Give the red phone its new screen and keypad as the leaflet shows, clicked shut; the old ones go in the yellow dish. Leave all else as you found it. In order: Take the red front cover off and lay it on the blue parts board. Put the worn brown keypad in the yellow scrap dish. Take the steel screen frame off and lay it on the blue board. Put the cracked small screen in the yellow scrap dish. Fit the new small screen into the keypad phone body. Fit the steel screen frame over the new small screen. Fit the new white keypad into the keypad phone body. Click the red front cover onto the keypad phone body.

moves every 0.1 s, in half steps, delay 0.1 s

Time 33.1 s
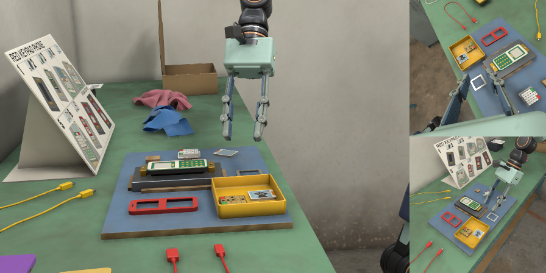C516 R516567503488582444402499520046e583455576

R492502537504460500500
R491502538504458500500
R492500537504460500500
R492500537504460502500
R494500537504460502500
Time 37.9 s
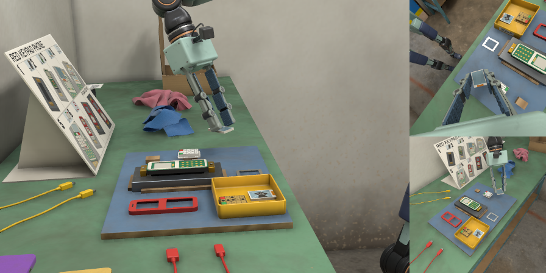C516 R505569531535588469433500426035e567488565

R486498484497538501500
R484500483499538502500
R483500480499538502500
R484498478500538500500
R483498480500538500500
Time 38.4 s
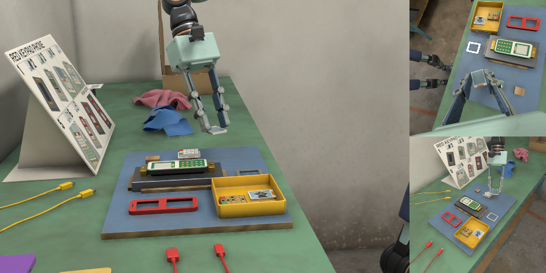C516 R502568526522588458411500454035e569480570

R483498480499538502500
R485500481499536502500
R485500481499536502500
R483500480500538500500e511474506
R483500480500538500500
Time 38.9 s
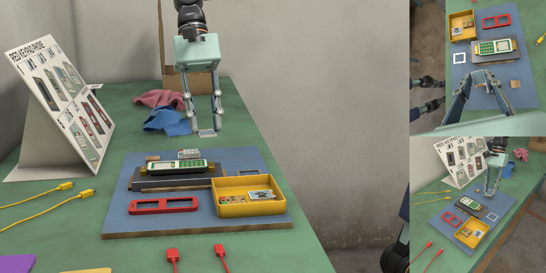C516 R498568520506588453401500488035e572472572

R483498480500536500500
R483500480502536501500
R484498478501538503500
R485500481499538502500
R485498481500536500500
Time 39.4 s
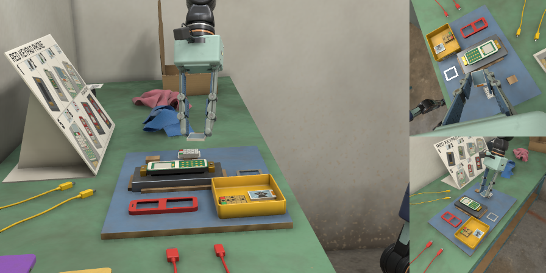C516 R493568514489588454403500524035e575464568

R483500480500536500500
R483500480502538501500
R483498480502538501500
R483498480500536500500
R483498480499536502500
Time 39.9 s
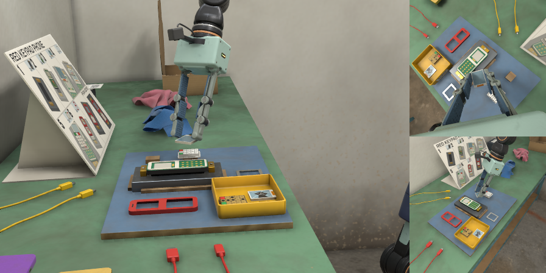C516 R489568509474588461417500556035e577458558

R485500481501538503500
R486498479502538501500
R486498479500536500500
R483498480500536500500
R485500481502538501500
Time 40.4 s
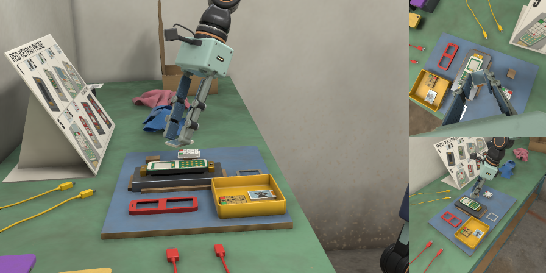C516 R485568504462588472441501581035e580455542

R484500478502538501500
R486500479502538501500e521512400
R485498481502538501500e525520393
R486498479502538501500e525530396
R487500482502536501500e527542397
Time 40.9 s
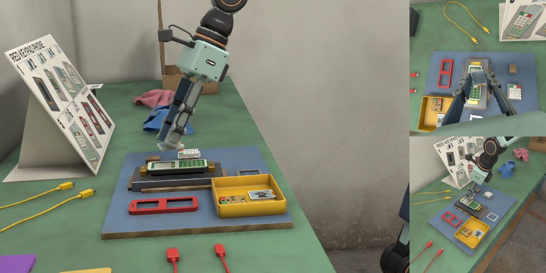C516 R481568499455589487474500596035e585459518

R490504485502534501500e535558392
R491508484502524501500e528564408
R491516486501514503500e517556439
R494524495e506540467
R499524502e500524487
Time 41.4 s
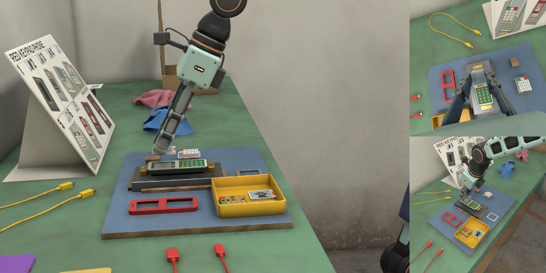C516 R478571495454589498496500600035e591473498

R501514503
hold
hold
hold
hold
R496506503504502505500
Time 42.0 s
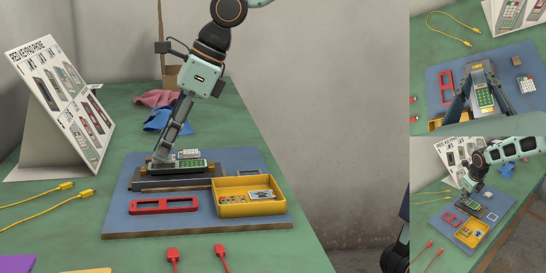C516 R478573495453588498496500600035e591475498

R494510503507502508500e509520478
R496512503e508520480
R500510500e504514488
R503508499
R502502496
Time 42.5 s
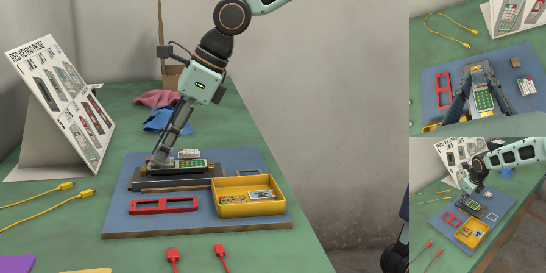C516 R477576496450587502497497600035e592479494

R503500495
R505500496
R504502497497500496500
R501502498494500495500
R498502499494500495500
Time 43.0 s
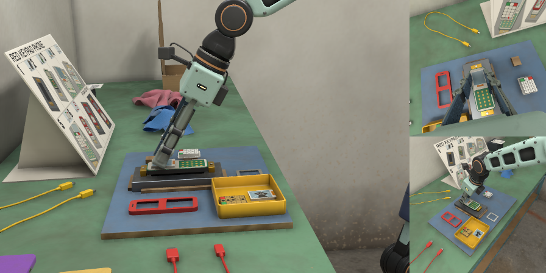C516 R478576495451587501497498600035e591478495

R498502499
R498502499498500499500
hold
hold
hold
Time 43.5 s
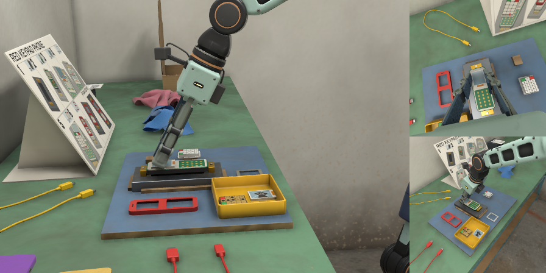C516 R478576495453588499497500600035e590478496

hold
hold
hold
hold
R500502500500500500510
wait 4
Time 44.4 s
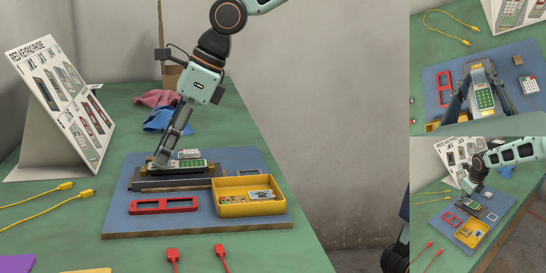C516 R478576495453588499497500600045e590478496

hold
R500484500
R500466500
R500442500
R500430500
R500436500
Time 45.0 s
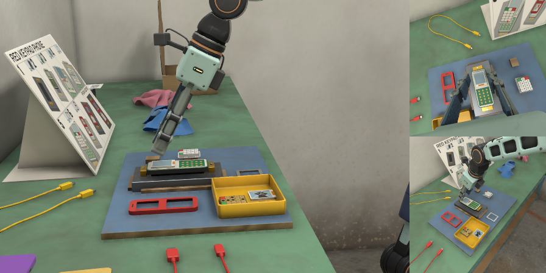C516 R478565495453588498497500600045e593472496

R500460500
R498480499
hold
hold
hold
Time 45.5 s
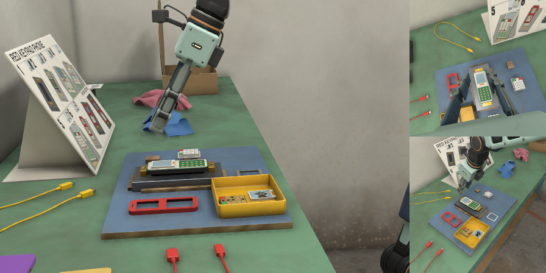C516 R478560495453588499497500600045e594470497

R499502502
R499504506
R498512517497502501500
R497520528495504504500e492486520
R499526536494506508500e490476528
R504530540492508507500e489472535
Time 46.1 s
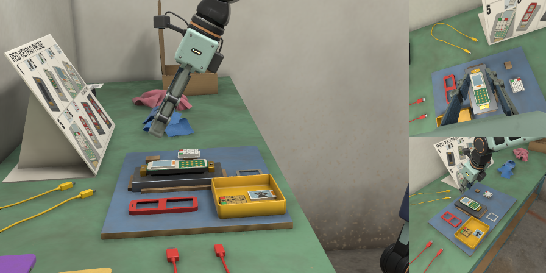C516 R477564501450587497500503600045e592467500

R509534543494508508500e487468541
R516536542494508511500e488462548
R528532537496508512500e491458552
R537524529498506512500
R546516520501504512500
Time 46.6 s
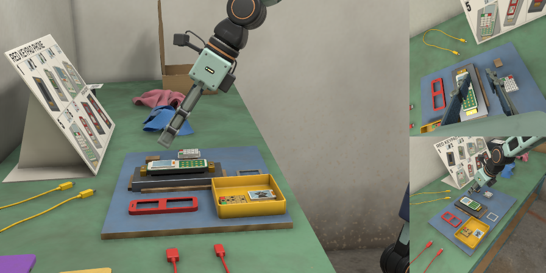C516 R483572511441581497506508599045e589457514

R556506509503502511500
R569502493505500512500
R579498478505500512500e512460547
R585490468503498511500e513464539
R581480466505494512500e518466534
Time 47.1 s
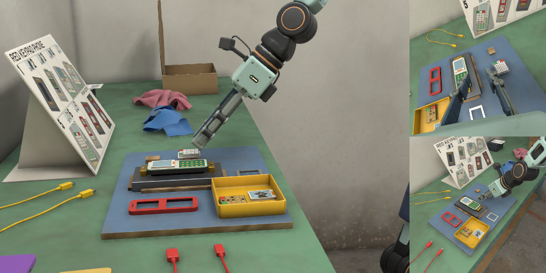C516 R502572508432574500506505600045e591445527

R574470467504492514500e518470530
R562466472504492514500e517474527
R554464474503492511500e515476524
R544468480504494509500e513482518
R530474486503496508500e510488512
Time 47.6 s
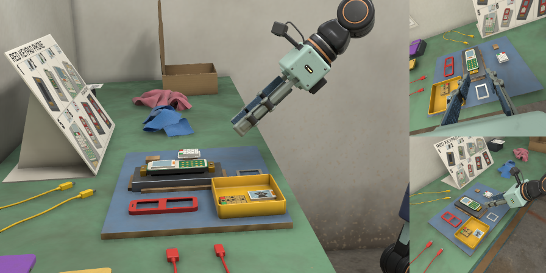C516 R519562501424565498498501600045e596438534

R521486491502496505500e505494507
R506494497
hold
R500500500
hold
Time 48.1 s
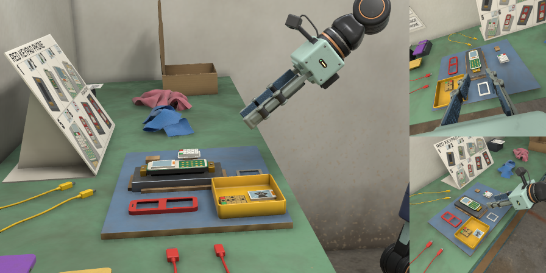C516 R522560500422563497496500600045e597437535

R500500500500500500507
R500510500
R500526500
R500548500
R500568500
